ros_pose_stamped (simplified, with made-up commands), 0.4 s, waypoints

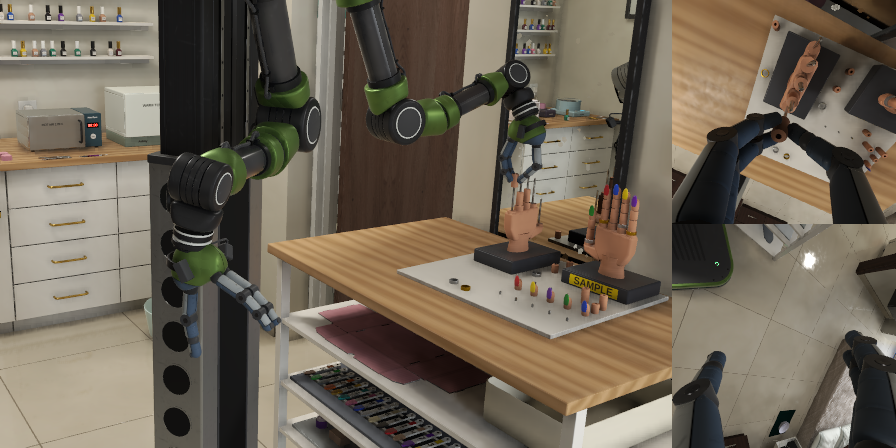R 142 -371 141, 50 0 -87, 87 0 50, 126, tips 0 -75 146, 12 74 147, -12 74 147. L 388 593 235, -12 2 -99, 96 -24 -12, 4, tips 0 10 144, 12 -11 146, -12 -11 146. Base. Camera 708 -1375 637, -36 89 -27, 92 38 4
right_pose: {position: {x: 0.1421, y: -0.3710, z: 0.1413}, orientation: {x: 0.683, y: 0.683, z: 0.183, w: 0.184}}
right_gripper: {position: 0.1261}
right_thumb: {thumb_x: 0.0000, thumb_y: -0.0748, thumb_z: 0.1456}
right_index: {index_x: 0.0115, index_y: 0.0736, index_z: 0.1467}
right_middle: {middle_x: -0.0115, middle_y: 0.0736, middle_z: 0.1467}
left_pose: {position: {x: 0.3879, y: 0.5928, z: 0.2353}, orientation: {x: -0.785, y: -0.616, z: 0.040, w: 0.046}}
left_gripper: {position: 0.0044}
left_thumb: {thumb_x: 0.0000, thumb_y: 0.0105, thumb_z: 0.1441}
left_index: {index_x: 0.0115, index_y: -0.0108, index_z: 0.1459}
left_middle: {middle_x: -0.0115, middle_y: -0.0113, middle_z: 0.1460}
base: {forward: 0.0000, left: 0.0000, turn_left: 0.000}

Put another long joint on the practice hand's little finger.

right_pose: {position: {x: 0.1421, y: -0.3713, z: 0.1420}, orientation: {x: 0.681, y: 0.685, z: 0.182, w: 0.182}}
left_pose: {position: {x: 0.3884, y: 0.5925, z: 0.1891}, orientation: {x: -0.784, y: -0.618, z: 0.033, w: 0.042}}
left_gripper: {position: 0.0000}
left_thumb: {thumb_x: 0.0000, thumb_y: -0.0019, thumb_z: 0.1388}
left_index: {index_x: 0.0115, index_y: 0.0001, index_z: 0.1409}
left_middle: {middle_x: -0.0115, middle_y: 0.0005, middle_z: 0.1417}
base: {forward: 0.0000, left: 0.0002, turn_left: -0.001}
